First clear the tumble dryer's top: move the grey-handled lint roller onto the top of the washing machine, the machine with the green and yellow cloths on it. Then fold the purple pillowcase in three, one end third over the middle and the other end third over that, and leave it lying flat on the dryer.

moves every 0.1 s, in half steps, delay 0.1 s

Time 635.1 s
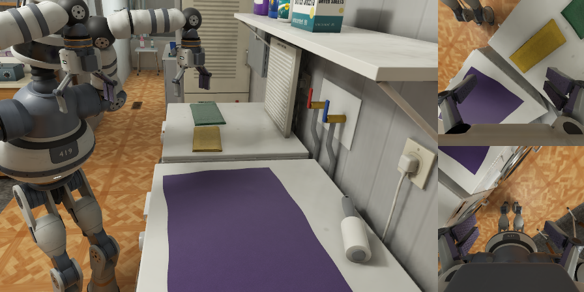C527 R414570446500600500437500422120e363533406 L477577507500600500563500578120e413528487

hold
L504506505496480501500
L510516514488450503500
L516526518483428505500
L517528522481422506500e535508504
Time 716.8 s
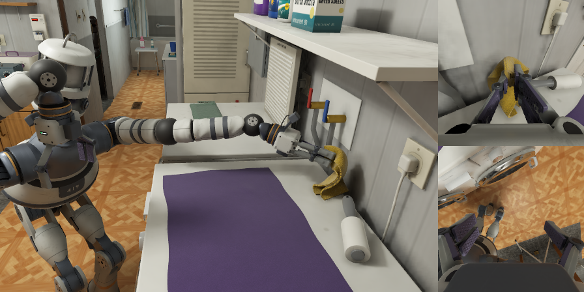C527 R412599408500600500468500405120e355571386 L577602443588523459459494409009e461601479

hold
hold
hold
L490482503501500502500
L480464504502500506500
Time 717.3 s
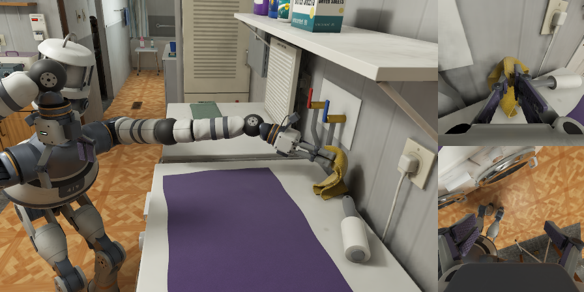C527 R412599408500600500468500405120e355571386 L577602443588523459459495409009e461601479

L474452504502500508500
L474454504504500507500
L469460501504502507500
L462466499502502506500e471480479
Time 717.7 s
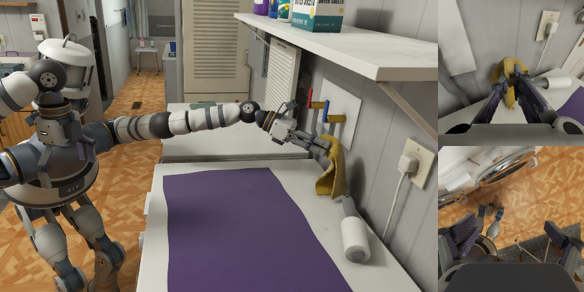C527 R412599408500600500468500405120e355571386 L572593444587528459458495409009e458595478

L453476497502502506500
L451484496503504503500
L452494493503504503500
L457502494501504504500
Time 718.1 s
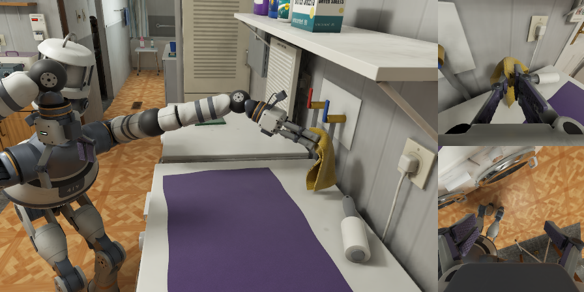C527 R412599408500600500468500405120e355571386 L563589443585531457456495410009e450591473

L470514496501502504500
L485522498
L504526501500500500500
L517522501499498498500
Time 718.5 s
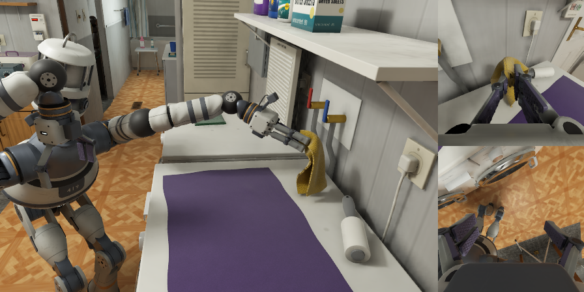C527 R412599409500600500468500405120e355571386 L557591443584532456455495411009e444590468

L526518505
L530514504499498496500
L531512505496498495500
L530510504496498495500
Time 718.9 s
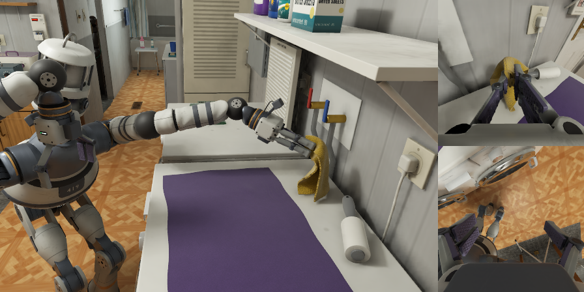C527 R412599408500600500468500405120e355571386 L563595443585531457456495410009e447592470

L530510504499496496500
L532510503499496496500e529522514
L532510503496498495500
L532510503496498495500
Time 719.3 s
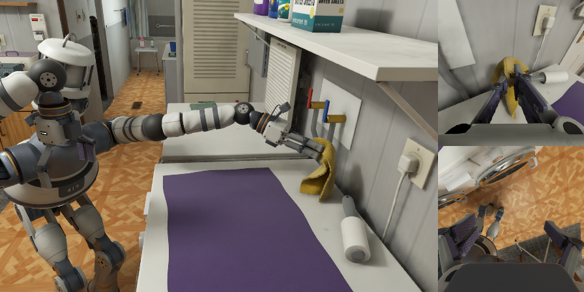C527 R412599408500600500468500405120e355571386 L569597444587528458458495409009e453595473

L532510503498496492500
L530508504498496494500
L530512502496498495500
L525512501496498495500
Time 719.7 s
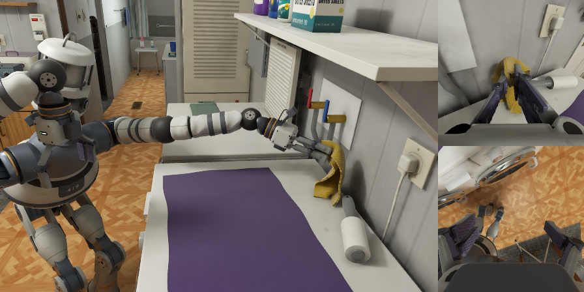C527 R412599408500600500468500405120e355571386 L575599444588524459460495409009e459599477

L523514499498498494500
L518516499499498496500
L516518499499498496500
L514516498497498497500
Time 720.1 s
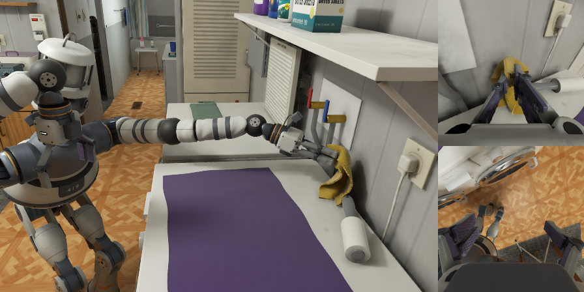C527 R412599408500600500468500405120e355571386 L580602444589521460460495408009e463602482

L510510497
L504504501499500498500
hold
hold
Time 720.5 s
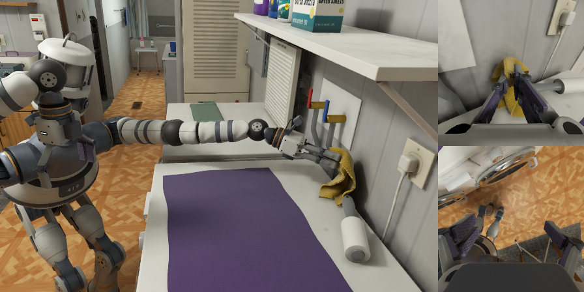C527 R412599409500600500468500405120e355571386 L582604444590519460460495408009e465604484

hold
hold
L492480507515502495500
L486462515533506490500
L478450519544508487500
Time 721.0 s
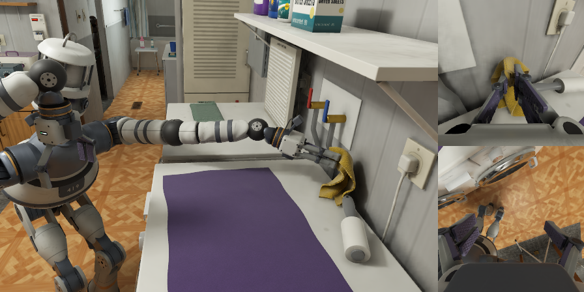C527 R412599408500600500468500405120e355571386 L581603444589519460459498409009e465604483

L480454518545508484500
L482460516549510481500e486484488
L484466515553510480500
L485470513553512480500
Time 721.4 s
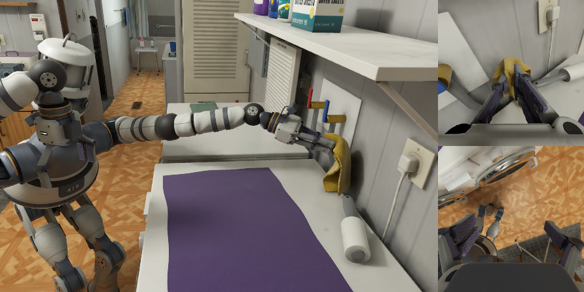C527 R412599408500600500468500405120e355571386 L577594448589522461455530416009e461598481

L485470513554512478500
L485470513554514478500
L484470511554514478500
L487474512554514478500e494496495
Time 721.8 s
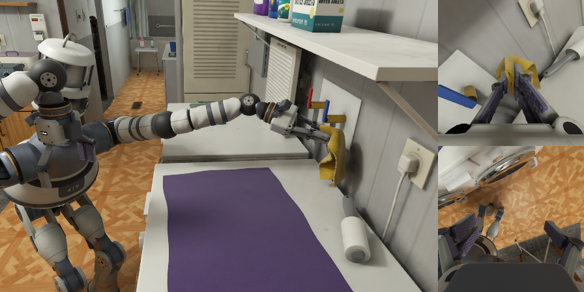C527 R412599409500600500468500405120e355571386 L574587451589523461456565437009e459595479

L488476510554512478500e496500495
L492484507554512478500
L492490502552514478500
L494494502552516478500
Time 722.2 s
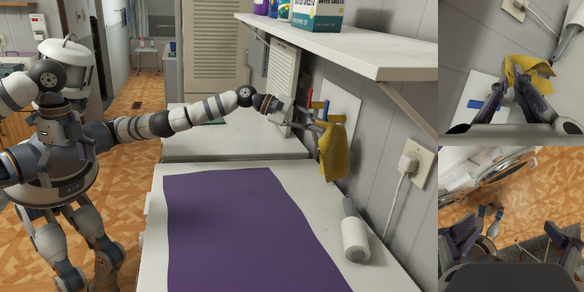C527 R412599408500600500468500405120e355571386 L571583453589524462464588470009e458594478

L494494502554516478500
L497494503553514476500e501510496
L497494503553514476500
L497496503554514478500
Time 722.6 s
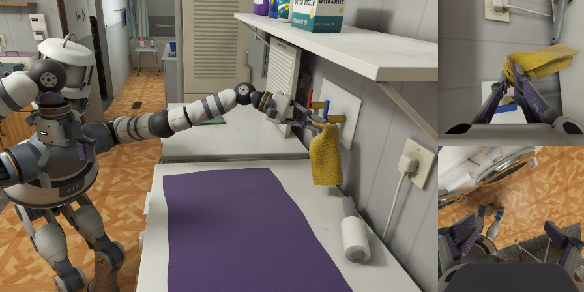C527 R412599409500600500468500405120e355571386 L570581453589524462477597507009e457595478

L495494504550514479500
L496496501533510486500
hold
hold
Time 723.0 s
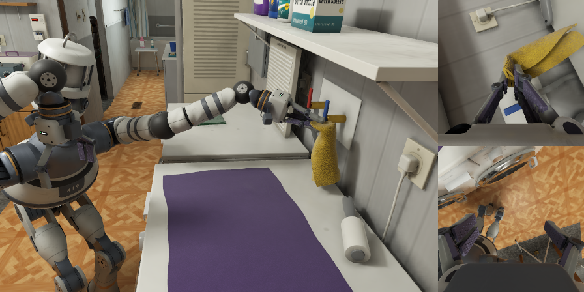C527 R412599409500600500468500405120e355571386 L569581454589524462492592539009e457596477

hold
hold
hold
hold
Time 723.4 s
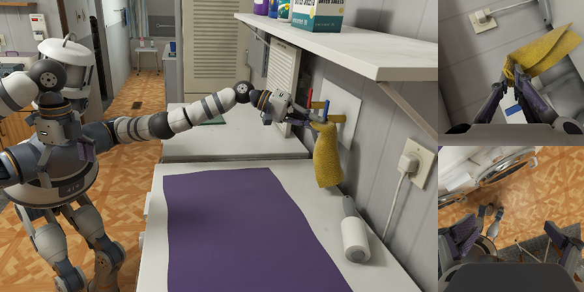C527 R412599408500600500468500405120e355571386 L569581454589524461492591540009e457596477

hold
hold
hold
hold
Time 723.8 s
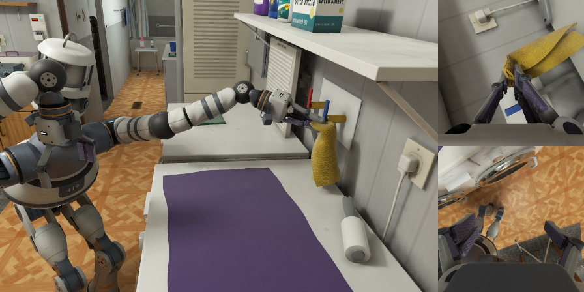C527 R412599408500600500468500405120e355571386 L569581454589524461492591540009e457595477

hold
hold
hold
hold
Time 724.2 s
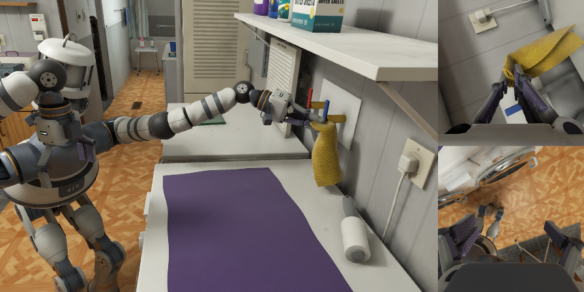C527 R412599408500600500468500405120e355571386 L569581454589524461492591540009e457595477

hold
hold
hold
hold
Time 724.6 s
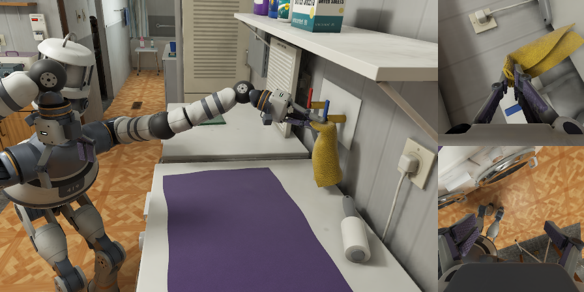C527 R412599408500600500468500405120e355571386 L569581454589524461492591540009e457595477

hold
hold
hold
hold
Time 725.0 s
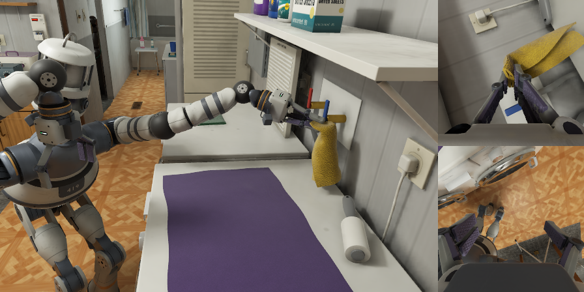C527 R412599408500600500468500405120e355571386 L569581454589524461492591540009e457595477

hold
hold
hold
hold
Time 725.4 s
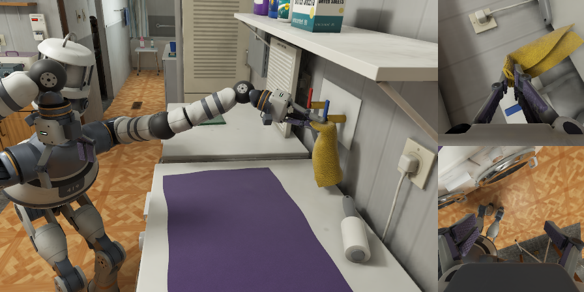C527 R412599408500600500468500405120e355571386 L569581454589524461492591540009e457595477

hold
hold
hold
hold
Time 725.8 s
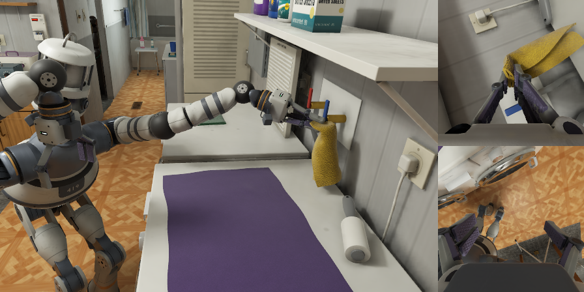C527 R412599408500600500468500405120e355571386 L569581454589524461492591540009e457595477

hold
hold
L492500515478492511500
L484500530454482522500e485496484
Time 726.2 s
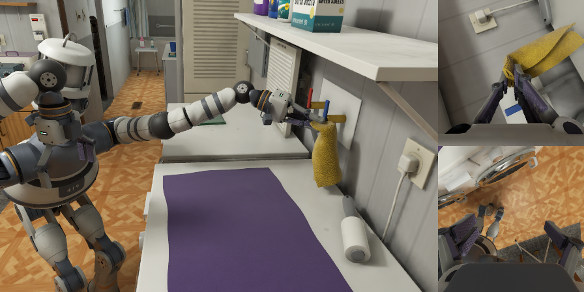C527 R412599408500600500468500405120e355571386 L569581454589524462492592539009e457595477

L480498537441478528500
L482500537438476529500
L482500539438476529500
L480500537438478531500e482482495
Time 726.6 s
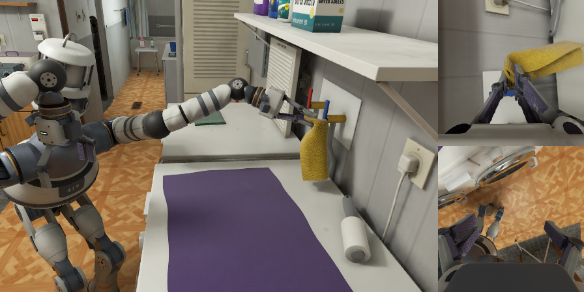C527 R412599408500600500468500405120e355571386 L566580461590526465471596497009e453594474

L480500537438478531500
L482500537438476531500
L482502537438476529500
L481504535437474527500e487482498
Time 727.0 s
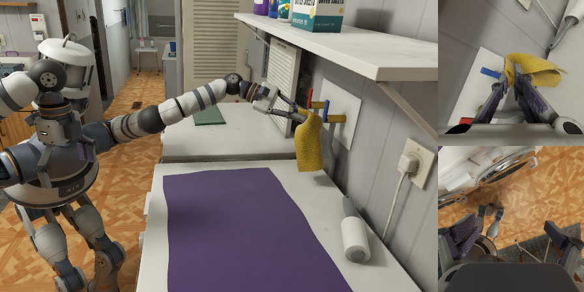C527 R412599408500600500468500405120e355571386 L562580469590530467457577453009e450589474

L482506532437474527500e484486496
L482508532437472527500e485484498
L482508532438472525500e483482499
L482508530438474525500e486482502
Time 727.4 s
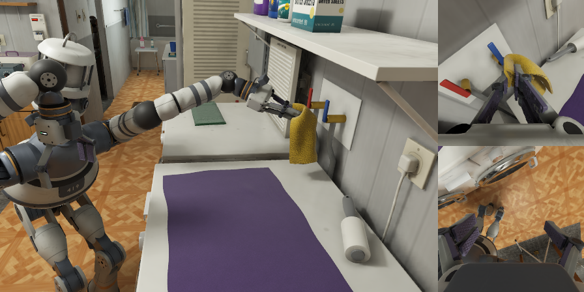C527 R412599408500600500468500405120e355571386 L558582476590532470458540419009e446586473

L482506532437474527500e487480506
L482508532437474527500e490480507
L484506532438472525500e490480507
L486508529442474523500e490480507
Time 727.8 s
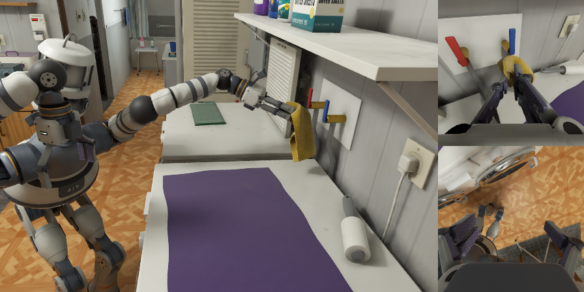C527 R412599409500600500468500405120e355571386 L554583482589535471471495404009e443582474

L489504520463482515500e493486506
Le499494502
L500500500497498503500
hold
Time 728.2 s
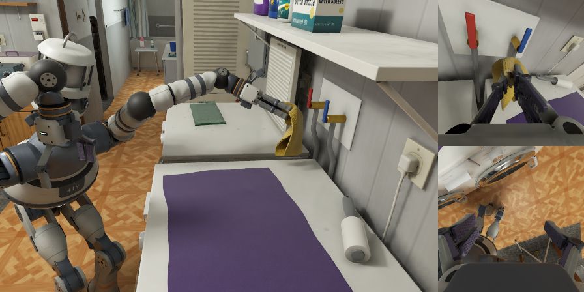C527 R412599408500600500468500405120e355571386 L553584486589537473482472406009e442579474

L501500502498500501500
hold
L500500500498500501500
hold
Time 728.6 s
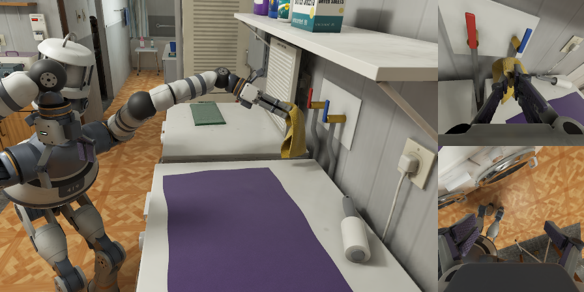C527 R412599408500600500468500405120e355571386 L553584486589537472482472406009e442579475

hold
hold
hold
hold
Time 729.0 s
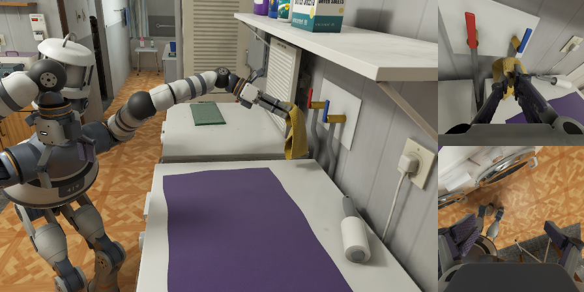C527 R412599408500600500468500405120e355571386 L553584486588537472482471406009e442579475

hold
hold
hold
hold
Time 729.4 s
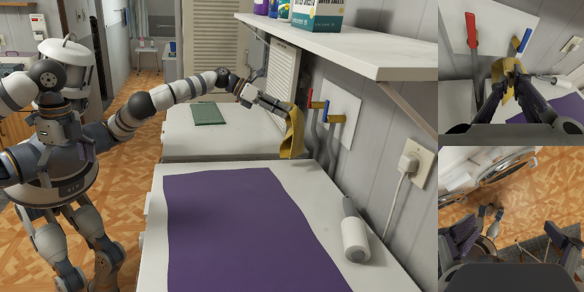C527 R412599408500600500468500405120e355571386 L553584486588537472482471406009e442579475

hold
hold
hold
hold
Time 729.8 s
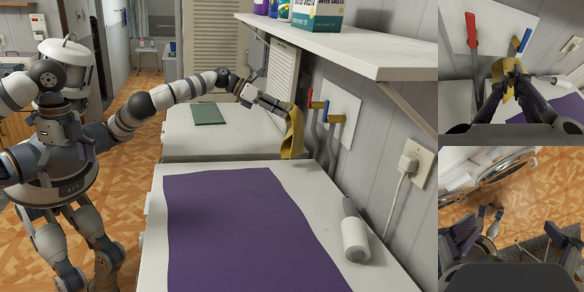C527 R412599408500600500468500405120e355571386 L553584486588537472482471406009e442579475

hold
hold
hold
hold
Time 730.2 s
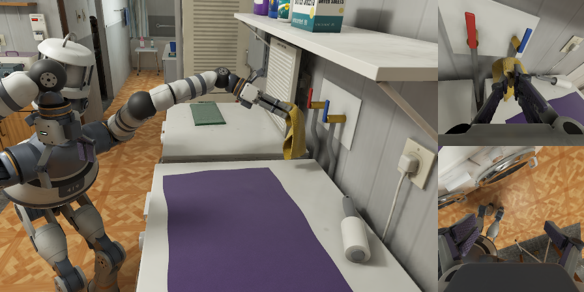C527 R412599408500600500468500405120e355571386 L553584486588537472482471406009e442579475

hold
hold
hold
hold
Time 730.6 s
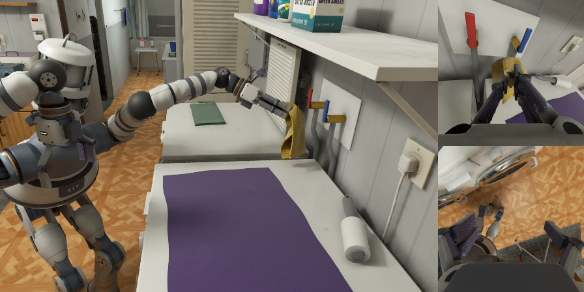C527 R412599408500600500468500405120e355571386 L553584486588537472482471406009e442579475

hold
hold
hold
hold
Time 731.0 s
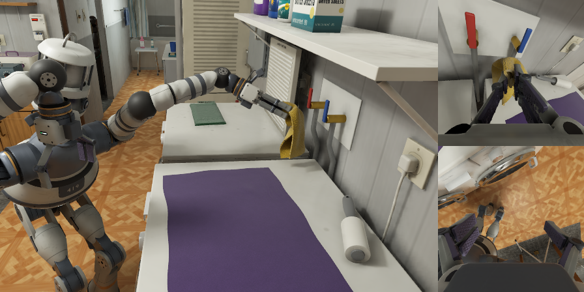C527 R412599408500600500468500405120e355571386 L553584486588537472482471406009e442579475

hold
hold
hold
L501514496
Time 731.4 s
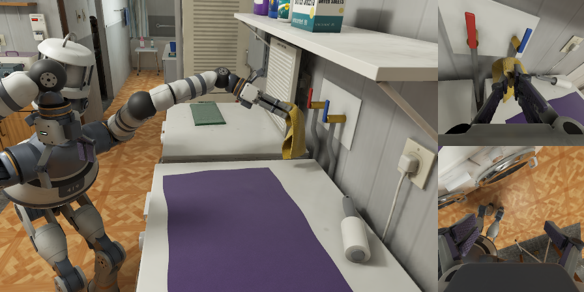C527 R412599408500600500468500405120e355571386 L553584486588537472482471406009e442579475

L502526491498500501500
L504534486
L507534481
L509532474498502501500
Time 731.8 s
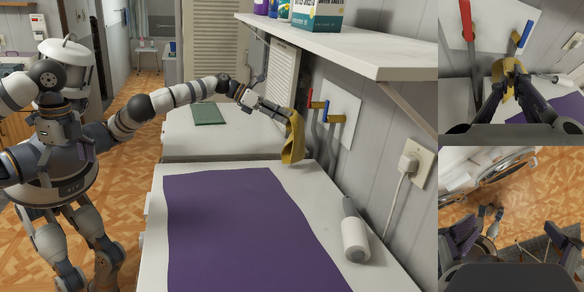C527 R412599408500600500468500405120e355571386 L553589484588537472482471406009e442580474

L511530467498504499500e507524488
L513530465
L514530464499504498500
L516526462499504498500
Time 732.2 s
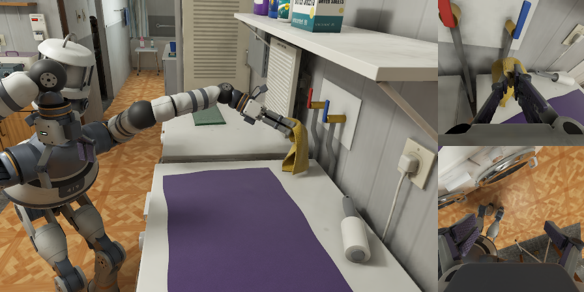C527 R412599408500600500468500405120e355571386 L556595477588537470480471406009e443585471

L516526462497504497500
L516526462497504497500
L516526462497504497500
L516524462497504497500
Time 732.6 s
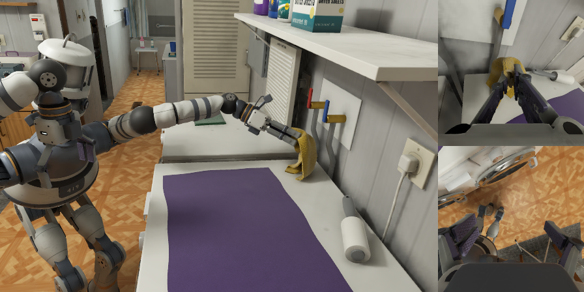C527 R412599408500600500468500405120e355571386 L559601469588535467477471407009e444588470

L518522461496504495500e510526493
L520520463498504494500
L525518463498504494500
L527514465496504495500
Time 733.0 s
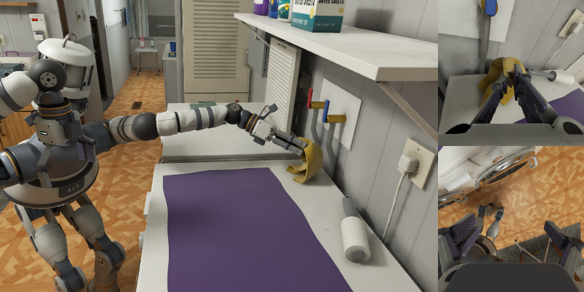C527 R412599408500600500468500405120e355571386 L563605462588532465474471408009e446593468

L528510469
L531504470496502495500
L531502472496502495500
L533502471496504495500
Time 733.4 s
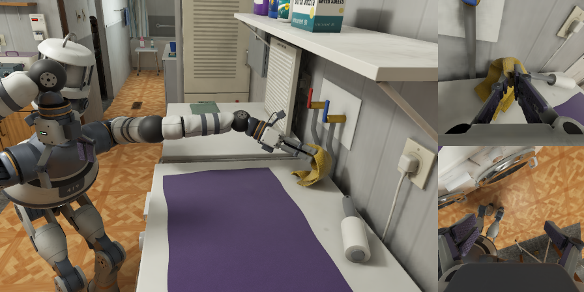C527 R412599408500600500468500405120e355571386 L569607455589529463472470409009e451596470

L531500472496504495500e531522520
L520500484
hold
hold
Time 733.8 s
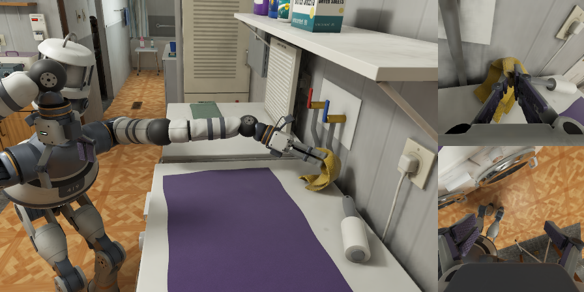C527 R412599408500600500468500405120e355571386 L574608451589526462470469410009e456599474

hold
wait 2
L510492491499502496500
L518486482498502492500
L521484479495502491500
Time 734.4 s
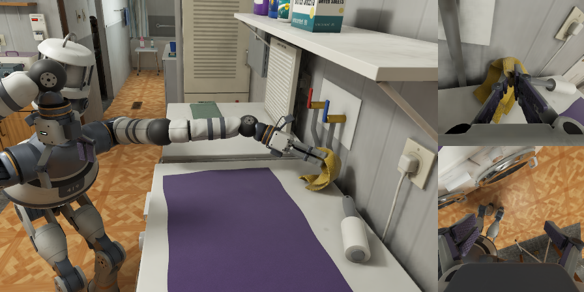C527 R412599408500600500468500405120e355571386 L575607450589525461469470410009e457600475

L519482480495502491500
L516478483495502491500
L514476485495502491500
L513474488495502491500
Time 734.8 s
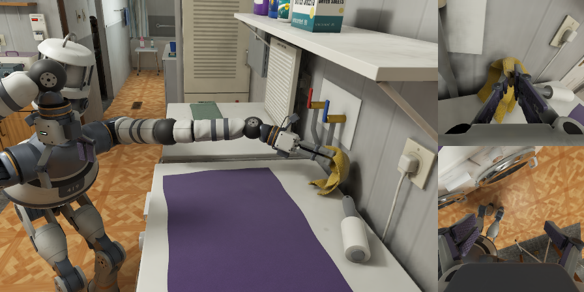C527 R412599409500600500468500405120e355571386 L579603446590519460467469411009e460601478

L511476488496502493500
L506484492
hold
hold
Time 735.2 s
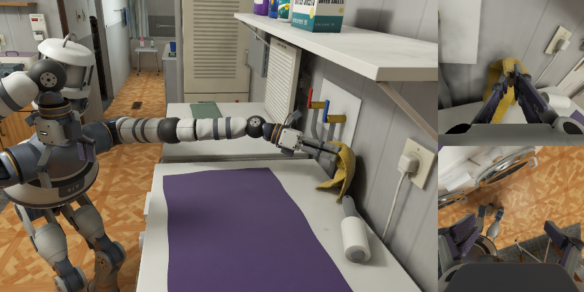C527 R412599408500600500468500405120e355571386 L580599444590514460465469411009e463602482

hold
hold
hold
L500500500499502498500
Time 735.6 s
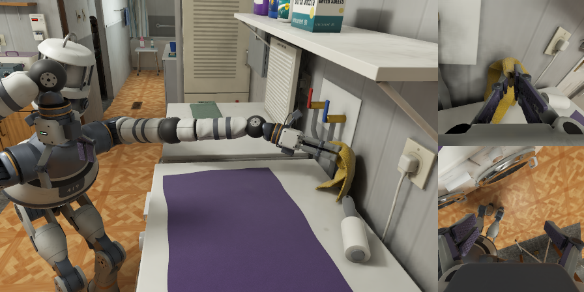C527 R412599408500600500468500405120e355571386 L580599444590514460465469412009e463602482

hold
hold
hold
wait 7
L503488497499500498500
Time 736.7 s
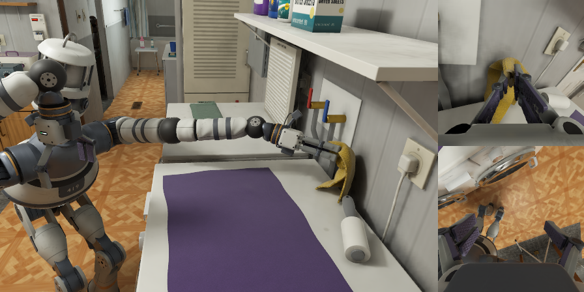C527 R412599408500600500468500405120e355571386 L580599444590514459465469412009e463602482

L505478496496500495500
L505472496496502493500
L503474497496502493500
L501482498
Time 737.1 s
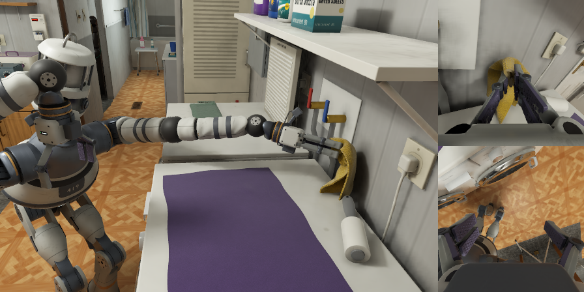C527 R412599408500600500468500405120e355571386 L581596444591511459464469412009e464601484

L498492501
L493504506500500500500
L490512509501500504500
L490516509502500506500
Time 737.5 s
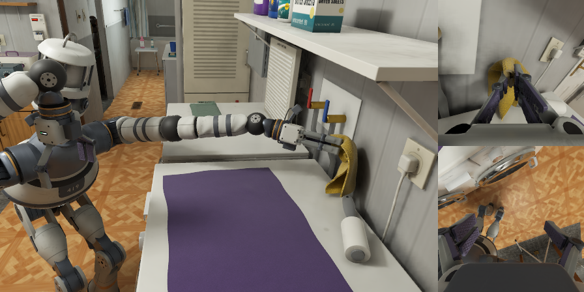C527 R412599409500600500468500405120e355571386 L581594444591509459463469412009e464600483

L493518511504500505500
L494520508504500505500e492506486
L497522505502500506500
L501522504501500504500
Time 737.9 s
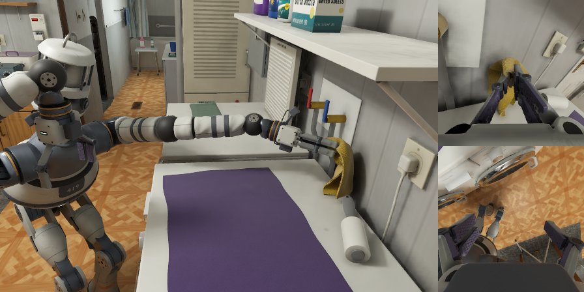C527 R412599408500600500468500405120e355571386 L579597446591513460465469412009e461600479

L505520503501500502500
L504512501
L502506499
hold
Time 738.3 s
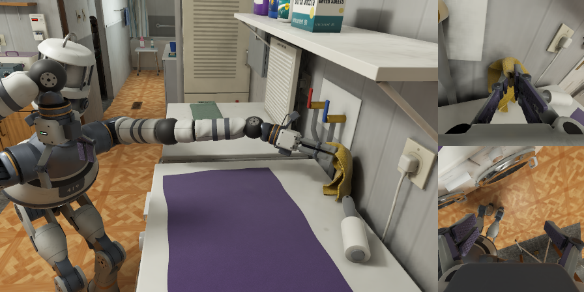C527 R412599408500600500468500405120e355571386 L579601447590515460466469411009e461601479

hold
hold
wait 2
L494478508501500504500
L487456519502500506500
